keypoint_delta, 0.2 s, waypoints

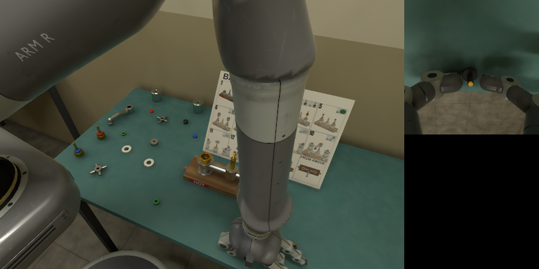R 133 647 203, 7 100 -3, 93 -8 -35, 20, tips 0 -23 157, 30 125 157, 0 20 160, -30 123 159. Camera 661, 1 70 71, 100 -1 0

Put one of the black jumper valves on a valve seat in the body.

R500499499509500498490501506t500505500i500500500m500495500r500502498
